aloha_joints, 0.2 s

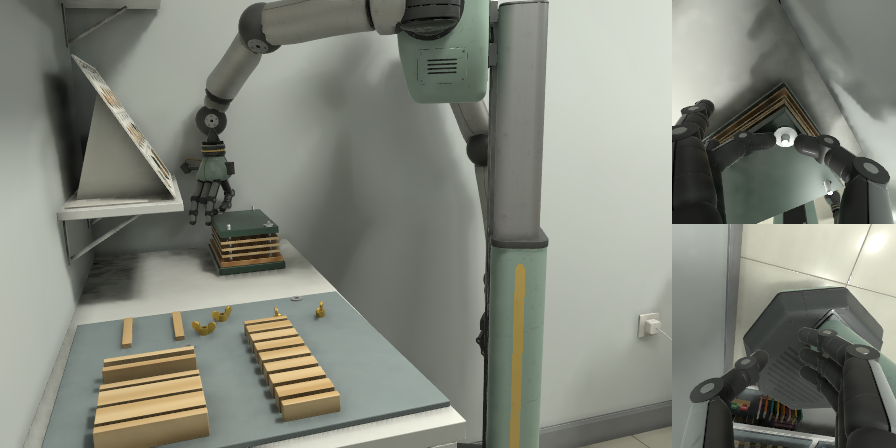R joints -26 15 -57 37 15 -10 -80, -98 -229 511, 1 0 -100, -71 71 -1, 31, tips 0 -25 145, 23 23 146, 0 24 147, -23 23 146. L joints 89 -11 -126 48 -61 22 -127, 607 -35 961, -1 0 -100, -21 -98 0, 16, tips 0 19 129, 23 -78 145, 0 -15 131, -23 -78 145. Torso joints 893. Base. Camera 32 1357 1236, 19 -96 -21, -98 -19 -3
[1.549, -0.191, -2.199, 0.845, -1.063, 0.389, -2.208, 0.13, 0.000, 0.019, 0.129, 0.023, -0.078, 0.145, 0.000, -0.015, 0.131, -0.023, -0.078, 0.145, -0.456, 0.255, -1.004, 0.654, 0.270, -0.183, -1.403, 0.25, 0.000, -0.025, 0.145, 0.023, 0.023, 0.146, 0.000, 0.024, 0.147, -0.023, 0.023, 0.146, 0.893, 0.000, 0.000, 0.000]

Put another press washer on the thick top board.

[1.555, -0.186, -2.194, 0.856, -1.065, 0.386, -2.205, 0.14, 0.000, 0.019, 0.129, 0.023, -0.078, 0.145, 0.000, -0.016, 0.131, -0.023, -0.078, 0.145, -0.456, 0.256, -1.004, 0.654, 0.270, -0.182, -1.403, 0.24, 0.000, -0.026, 0.145, 0.023, 0.023, 0.147, 0.000, 0.023, 0.146, -0.023, 0.024, 0.146, 0.893, 0.000, 0.000, 0.000]
